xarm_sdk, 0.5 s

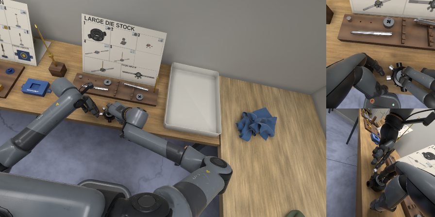R 476 -31 37, 10 10 -99, 50 85 14, 60, tips 17 8 124, 27 84 125, 6 85 125, -13 40 67. L 478 65 38, -32 -60 -73, -66 -40 63, 13, tips 16 -26 124, 25 -67 125, 6 -44 75, -13 -41 67. Base. Camera 112 -178 882, 48 -8 -87, 15 -97 18
right.set_servo_cartesian([476.5, -30.6, 36.8, 171.9, 2.0, 149.3])
right.set_gripper_position(529)
right.move_thumb(16.7, 8.2, 124.0)
right.move_index(27.0, 84.4, 124.9)
right.move_middle(5.6, 84.5, 124.8)
right.move_ring(-13.1, 40.1, 66.5)
left.set_servo_cartesian([477.9, 65.5, 38.0, 139.3, -15.6, -45.6])
left.set_gripper_position(117)
left.move_thumb(16.5, -25.6, 123.9)
left.move_index(25.3, -67.0, 124.8)
left.move_middle(5.6, -43.6, 75.0)
left.move_ring(-13.1, -40.6, 67.0)
base.move(0.0, 0.0, 0.0)

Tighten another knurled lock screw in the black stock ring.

right.set_servo_cartesian([475.4, -33.2, 25.1, 173.9, 1.6, 149.3])
right.set_gripper_position(538)
right.move_thumb(16.8, 8.2, 124.0)
right.move_index(27.0, 82.4, 124.9)
right.move_middle(5.6, 89.5, 125.9)
right.move_ring(-13.1, 40.1, 66.7)
left.set_servo_cartesian([482.4, 51.0, 18.9, 135.9, -17.3, -40.8])
left.set_gripper_position(120)
left.move_thumb(17.0, -24.8, 123.6)
left.move_index(25.1, -66.4, 124.8)
left.move_middle(5.6, -43.6, 74.8)
left.move_ring(-13.1, -40.8, 66.9)
base.move(0.1, 0.0, 0.0)
